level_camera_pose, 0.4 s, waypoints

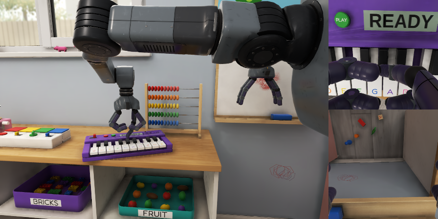R 454 151 992, 0 100 0, -99 0 11, 151, tips 22 -87 176, 22 87 176, -22 87 176, -22 -87 176. L -167 290 909, 0 100 0, 96 0 27, 0, tips 0 0 176, 22 -14 130, -22 -13 130, -22 13 130. Camera 366, 0 19 98, 100 0 0
R613538498500600500401500511151t500500500i500500500m500500500r500500500 L458573477500600500596500527000t500500500i500500500m500500500r500500500

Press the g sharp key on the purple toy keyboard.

L458577477499600500596501527000t500501499
